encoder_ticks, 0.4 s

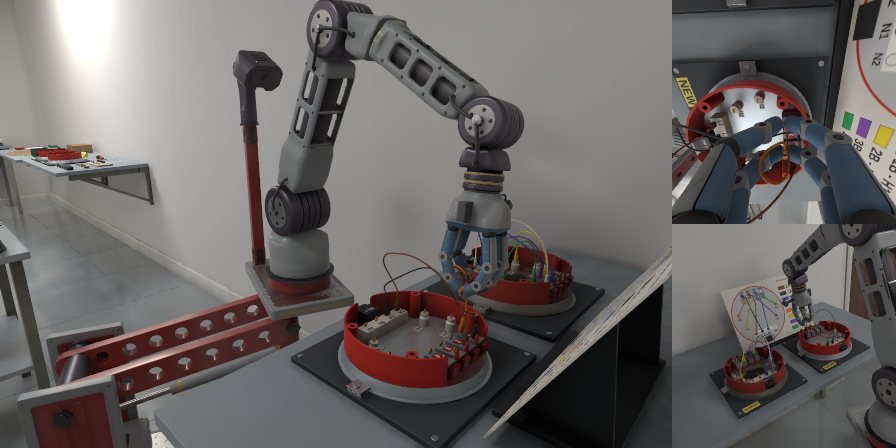R joints 71 19 104 -11 56 3, 451 -504 126, -14 -7 -99, 37 -93 2, 0, tips 18 -8 147, 18 8 147, -18 8 146, -18 -7 146. Torso joints 285. Base. Camera 22 -1037 414, 34 90 -27, 93 -36 -2
2853,2265,3227,1927,2691,2087,0,18,-8,147,18,8,147,-18,8,146,-18,-7,146,285,0,0,2048

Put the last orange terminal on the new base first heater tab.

2934,2260,3209,2154,2725,1914,0,18,-8,146,18,8,147,-18,-43,96,-18,43,96,285,0,0,2048
